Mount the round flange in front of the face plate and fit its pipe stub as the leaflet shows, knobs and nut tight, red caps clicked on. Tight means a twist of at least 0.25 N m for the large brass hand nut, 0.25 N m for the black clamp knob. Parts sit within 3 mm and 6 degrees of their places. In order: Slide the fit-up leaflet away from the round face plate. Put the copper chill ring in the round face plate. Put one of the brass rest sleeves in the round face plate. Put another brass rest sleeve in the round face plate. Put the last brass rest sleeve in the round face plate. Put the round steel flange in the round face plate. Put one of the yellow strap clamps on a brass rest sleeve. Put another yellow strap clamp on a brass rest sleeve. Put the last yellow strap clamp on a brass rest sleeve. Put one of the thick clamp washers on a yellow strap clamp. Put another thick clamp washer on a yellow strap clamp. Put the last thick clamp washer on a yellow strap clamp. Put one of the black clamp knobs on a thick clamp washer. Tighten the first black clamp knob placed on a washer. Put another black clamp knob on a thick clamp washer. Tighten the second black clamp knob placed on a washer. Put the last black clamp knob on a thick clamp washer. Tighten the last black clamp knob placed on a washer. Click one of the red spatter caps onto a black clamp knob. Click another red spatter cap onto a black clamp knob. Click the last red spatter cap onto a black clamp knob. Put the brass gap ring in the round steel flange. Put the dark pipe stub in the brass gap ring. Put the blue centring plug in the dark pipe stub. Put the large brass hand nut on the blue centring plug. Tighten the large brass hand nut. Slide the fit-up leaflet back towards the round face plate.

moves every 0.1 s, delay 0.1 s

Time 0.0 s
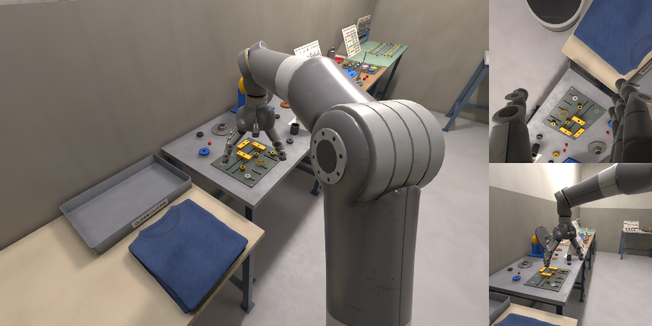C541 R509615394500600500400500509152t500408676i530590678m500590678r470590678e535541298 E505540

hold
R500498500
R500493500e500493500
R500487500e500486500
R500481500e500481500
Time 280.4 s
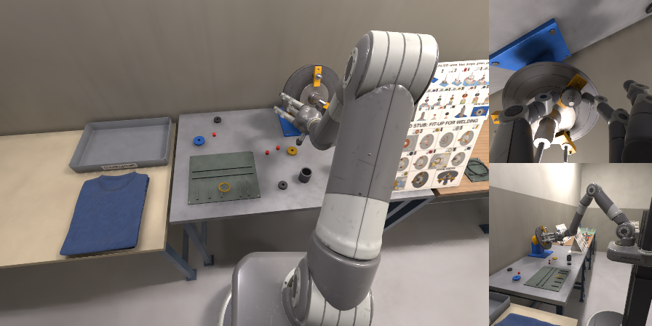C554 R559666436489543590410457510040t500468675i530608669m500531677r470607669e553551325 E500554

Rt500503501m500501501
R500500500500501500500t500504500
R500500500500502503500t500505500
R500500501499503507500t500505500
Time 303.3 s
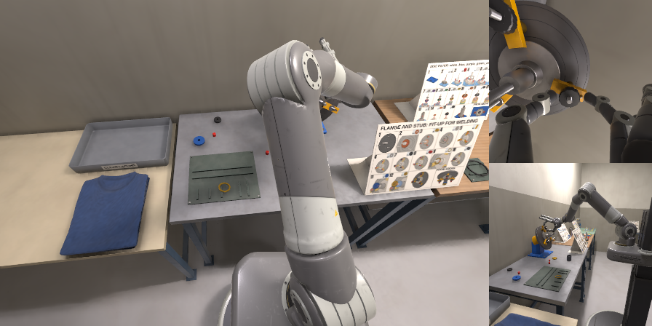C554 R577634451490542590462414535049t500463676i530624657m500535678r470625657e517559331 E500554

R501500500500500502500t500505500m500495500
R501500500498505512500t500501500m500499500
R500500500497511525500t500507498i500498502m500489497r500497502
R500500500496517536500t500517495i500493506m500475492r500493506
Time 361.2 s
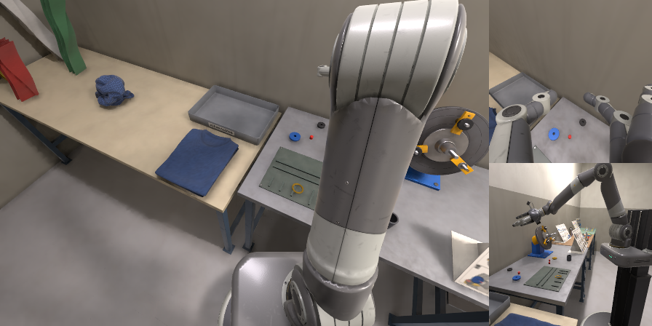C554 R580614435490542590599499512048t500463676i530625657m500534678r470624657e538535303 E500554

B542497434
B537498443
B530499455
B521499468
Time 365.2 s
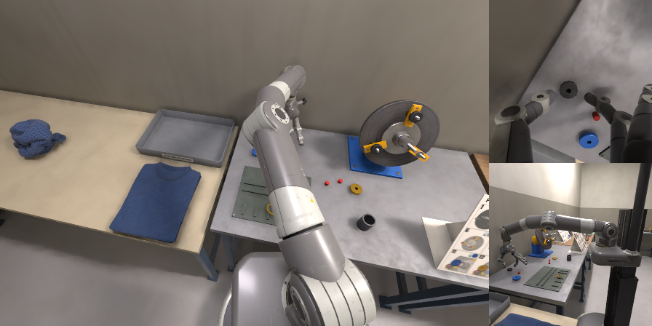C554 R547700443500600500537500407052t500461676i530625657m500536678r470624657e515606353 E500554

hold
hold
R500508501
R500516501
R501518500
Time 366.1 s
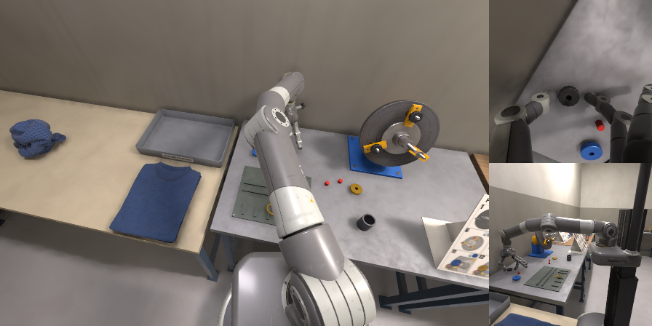C554 R547706444500600500537500407052t500461676i530625657m500536678r470624657e516610354 E500554

Rt500504500m500495500
hold
Rt500504500
Rt500504500m500496500
Rt500504500m500496500
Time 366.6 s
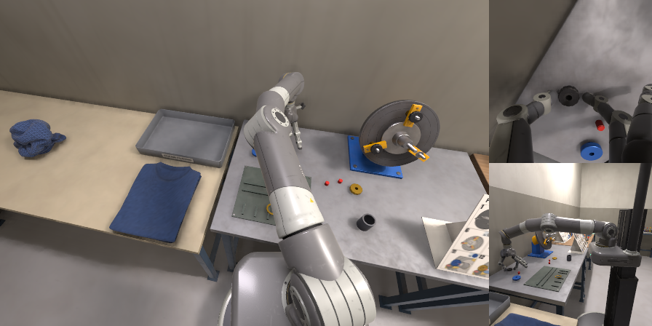C554 R547706443500600500537500407044t500465676i530625657m500532678r470624657e516610354 E500554

Rt500504500m500496500
Rt500504500m500496500
Rt500504500m500496500
Rt500500501m500499500
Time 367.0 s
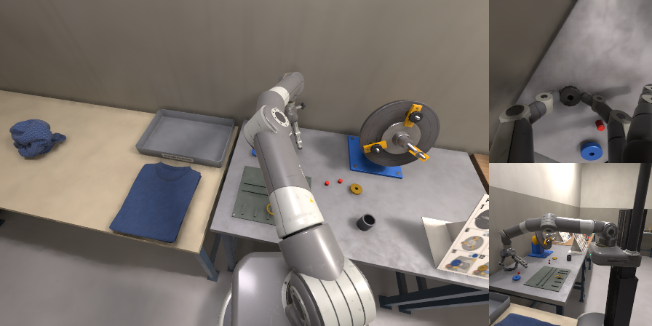C554 R547706444500600500537500407036t500469676i530625657m500528678r470624657e516610354 E500554

Rt500504499i500498501m500493498r500497502
Rt500508498i500495505m500486496r500493506
Rt500511496i500493506m500483494r500492506
Ri500492506m500484495r500492506
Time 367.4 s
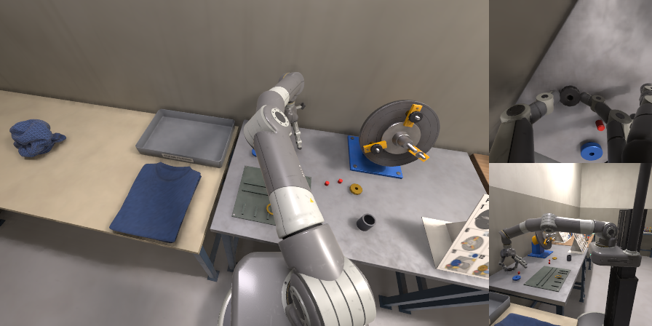C554 R547706444500600500537500407033t500469676i530620661m500526677r470619662e516610354 E500554

Rt500512497i500492506m500483495r500492506
Ri500492506r500492505
Ri500492505r500492505
Ri500492505r500492505
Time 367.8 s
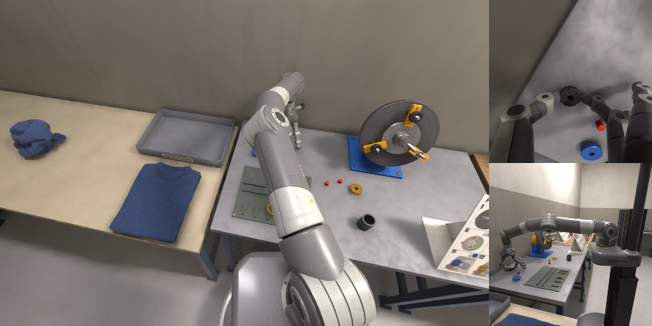C554 R547706444500600500537500407033t500470675i530610669m500526678r470609669e516610354 E500554

Ri500492505r500492505
R500496500i500492505r500492505
R501487500i500494503r500491504e497496498
R503481497
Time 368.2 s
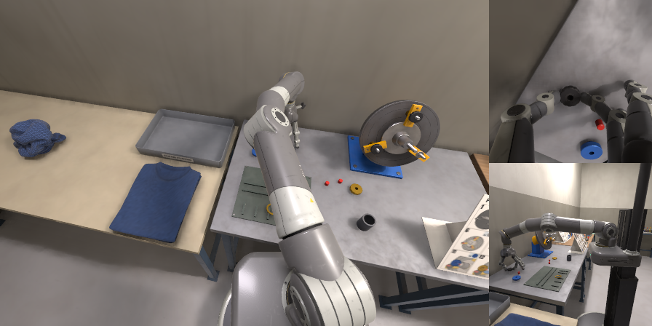C554 R547704443500600500537500407033t500470676i530600674m500527678r470599674e515609353 E500554

R505482492501498500500
R512485485502495499500i500497501r500499501
R521488476503493499500
R527490468504491499500i500496501
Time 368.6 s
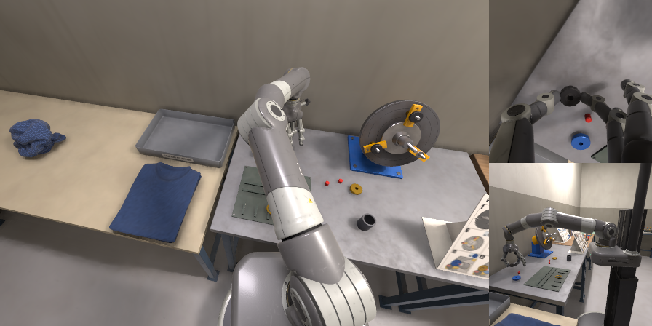C554 R553697437500600504543503410033t500470676i530597675m500527678r470595676e511599350 E500554

R530492462505489498500
R530494460505487497500
R531495459505487496500
R532495459506487496500
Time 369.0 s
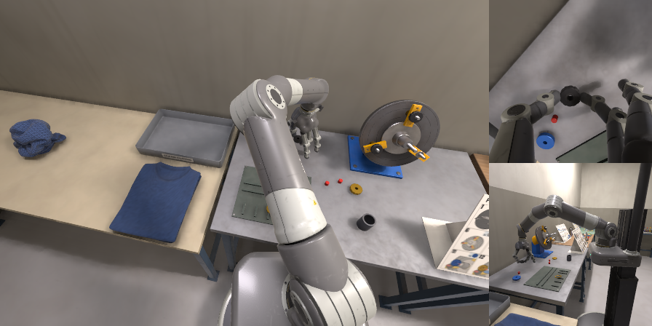C554 R566694420502599513560509420033t500470676i530594676m500527678r470595676e509581343 E500554

R532495458506486496500e511465484
R532494459506485495500e516465484
R531494460507485495500e524464483
R531493461507485494500
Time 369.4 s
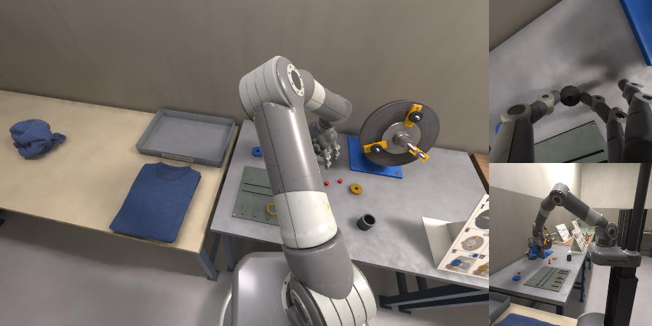C554 R581692402505597525577512437033t500470676i530594676m500527678r470595676e517565335 E500554

R531493462507485494500
R529491465507486493500
R527491468507487493500
R525491471506488493500e540475476
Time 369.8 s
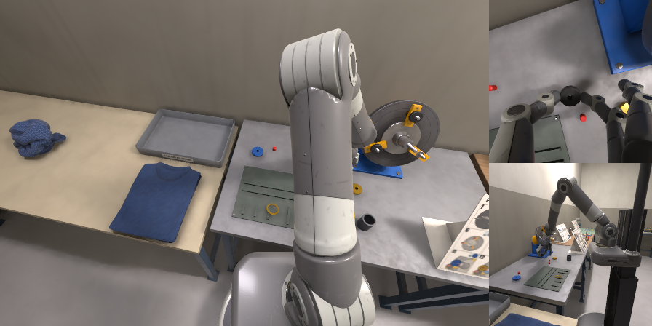C554 R593688387508592537590510457033t500470676i530594676m500527678r470595676e533550326 E500554

R525491474506488493500e538479476
R525490475507488493500e528486481
R524490476507488493500
R526488476507488492500
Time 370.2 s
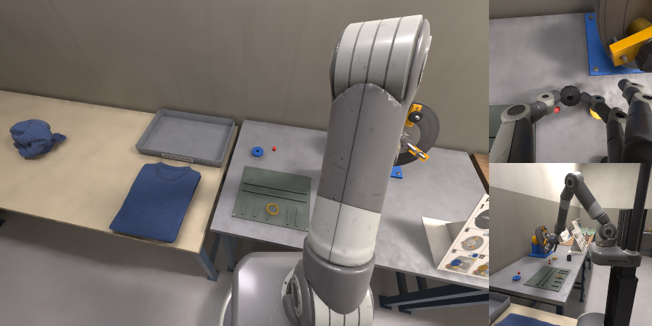C554 R605684376510587548597503474033t500470676i530594676m500527678r470595676e546543317 E500554

R530486475508487490500
R533484475509487489500
R536482475510486487500
R539481476510485485500
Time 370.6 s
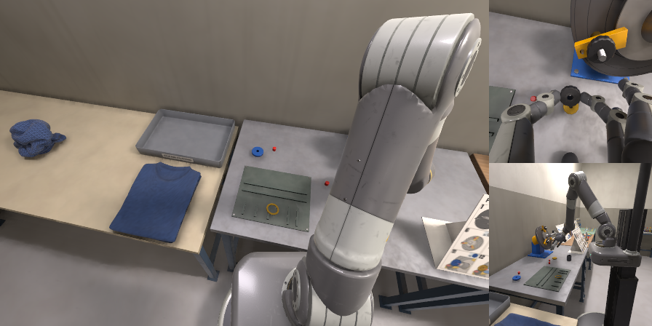C554 R619677365513577562599488494033t500470676i530594676m500527678r470595676e555541312 E500554

R541480478511486484500
R542480481511487484500
R543480485511488484500
R544480489511489484500
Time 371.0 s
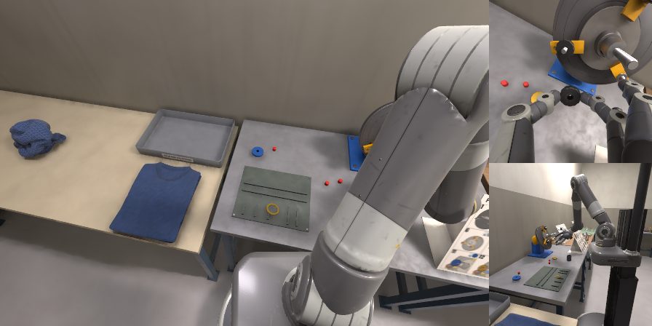C554 R635668358516564575594467509033t500470676i530594676m500527678r470595676e565543310 E500554

R546482494510490484500
R544484500509491484500
R537490506508494487500
R529495511507496491500
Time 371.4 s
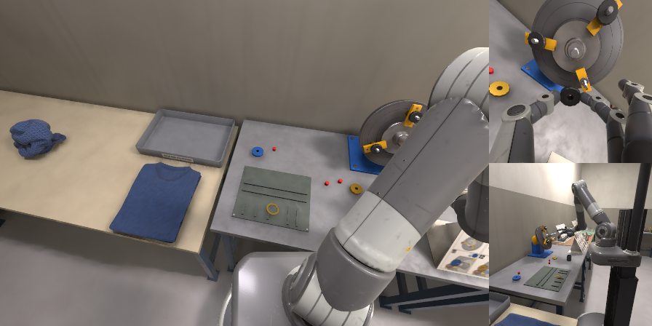C554 R656660357518547586580442515033t500470676i530594676m500527678r470595676e583550310 E500554

R520501516504498494500
R512504517502499496500
R505505514
R502503509
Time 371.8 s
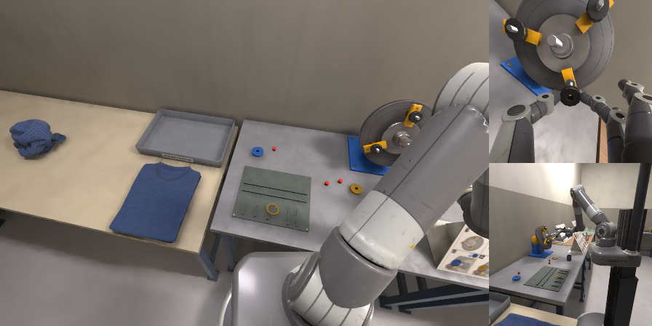C554 R663661364518543589576436515033t500470676i530594676m500527678r470595676e588556313 E500554

R500502504
hold
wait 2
R500500500
R500500500501500500500
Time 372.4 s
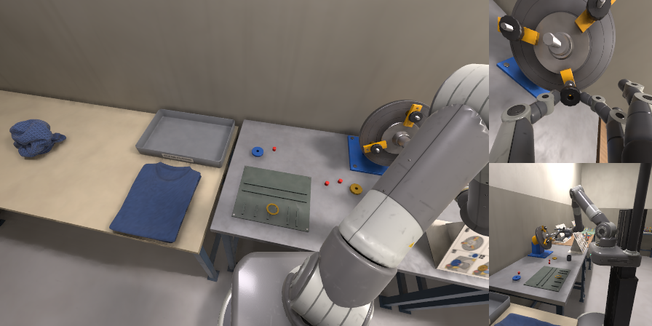C554 R663662365518543589576436515033t500470676i530594676m500527678r470595676e588556314 E500554

hold
hold
hold
R499501501499501500500
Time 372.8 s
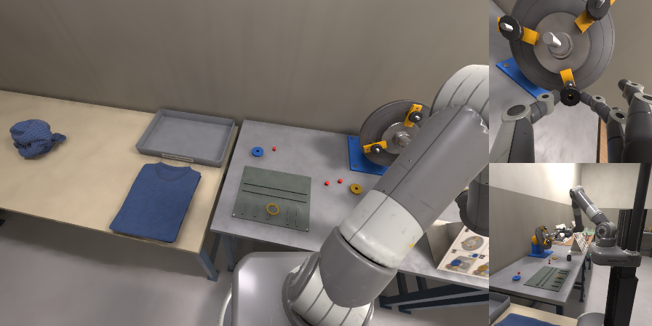C554 R663662365518542589576436514033t500470676i530594676m500527678r470595676e588557313 E500554

R500503503
R500503504
R501502504
R501501504
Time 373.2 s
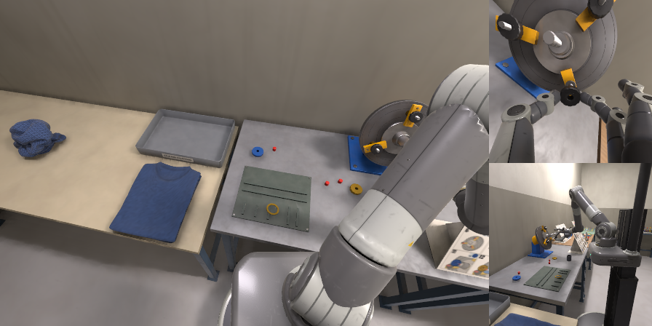C554 R663663366519543588576437514033t500470676i530594676m500527678r470595676e588557315 E500554

R501502504
R501502505
R501502505
R501502504
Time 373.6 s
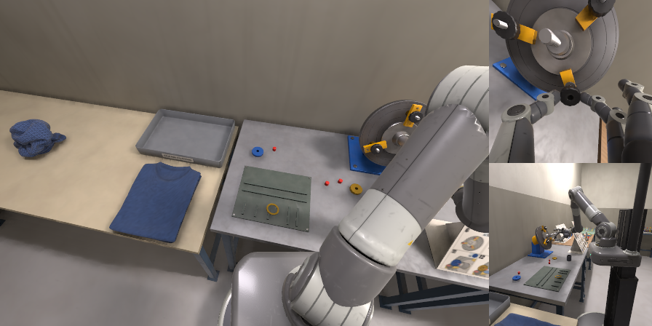C554 R664664368519543588576436514033t500470676i530594676m500527678r470595676e588558316 E500554

R501502504
R501502504
R501502504
R501502504
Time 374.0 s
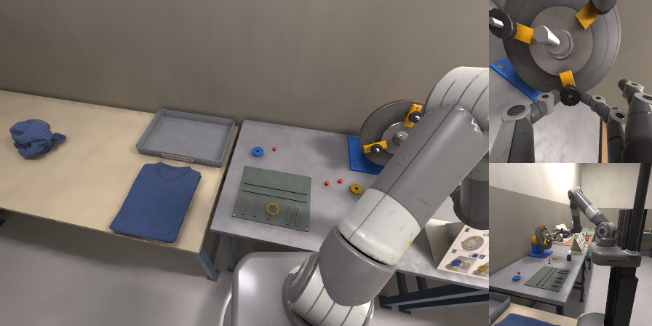C554 R664665370519543588576437514033t500470676i530594676m500527678r470595676e588559317 E500554

R501502504
R501502505
R501503505
R501503504
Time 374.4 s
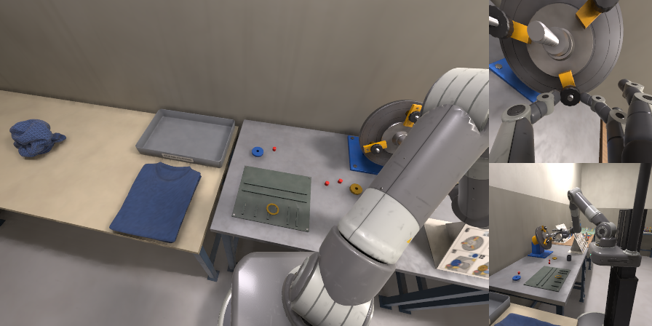C554 R665665372519543588576436514033t500470676i530594676m500527678r470595676e588560318 E500554

R500500500
hold
hold
hold
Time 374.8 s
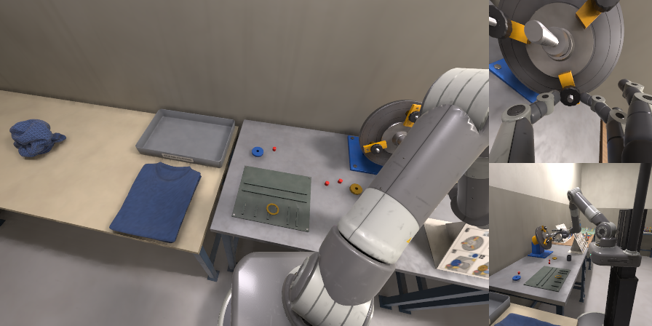C554 R665665372519543588576436514033t500470676i530594676m500527678r470595676e588560318 E500554

hold
hold
R500501500503506512500
R500501500506513526500
R500501500507517534500
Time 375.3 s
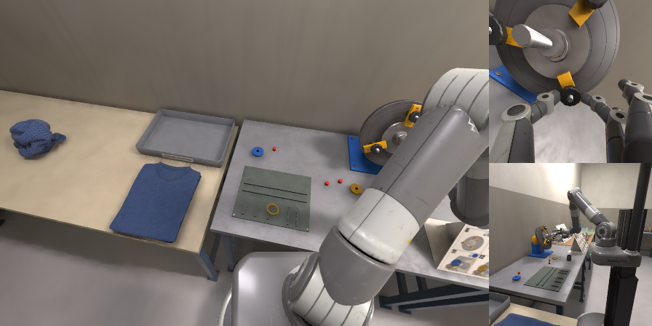C554 R665665372520542589588452504033t500470676i530594676m500527678r470595676e589560317 E500554

R500501500508519539500
R500501501509519541500
R500501501509519541500
R500500501508520541500
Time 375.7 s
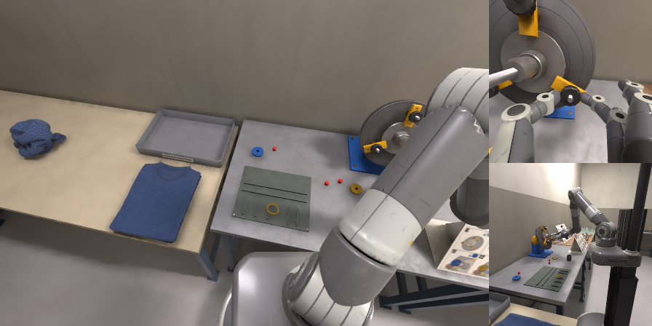C554 R664666373519543588596513473033t500470676i530594676m500526678r470595676e589559316 E500554

R500500501508519541500
R500500501509519541500
R500500501509520541500
R500500501509521542500
